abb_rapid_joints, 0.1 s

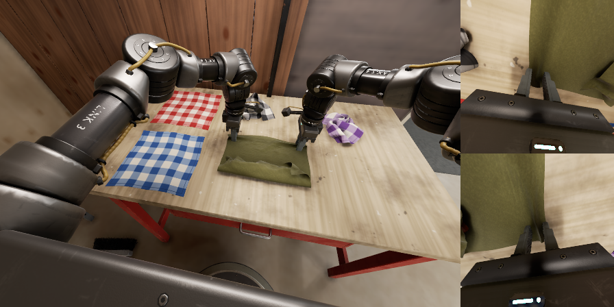R joints 99 11 -116 67 -71 17 56, 629 -166 833, 0 0 -100, 100 1 0, 23. L joints 98 1 -116 58 -72 20 59, 631 92 833, 0 0 -100, -100 -1 0, 23. Torso joints 648. Base. Camera 125 14 1339, 63 12 -77, 18 -98 0
T_ROB_R: MoveAbsJ [99.1,11.3,-116.2,66.9,-70.5,17.5,56.1], vmax, fine, tool0;
T_ROB_R: g_MoveTo 22.8;
T_ROB_L: MoveAbsJ [97.9,0.9,-115.9,58.0,-71.8,19.9,59.2], vmax, fine, tool0;
T_ROB_L: g_MoveTo 22.8;
Set_torso [647.8];
Set_base [0.0,0.0,0.0];

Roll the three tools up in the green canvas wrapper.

T_ROB_R: MoveAbsJ [99.1,11.9,-115.9,68.3,-70.5,16.8,56.7], vmax, fine, tool0;
T_ROB_R: g_MoveTo 20.9;
T_ROB_L: MoveAbsJ [97.8,1.4,-115.4,59.4,-71.8,19.2,59.9], vmax, fine, tool0;
T_ROB_L: g_MoveTo 20.3;
Set_base [-0.1,0.0,0.0];
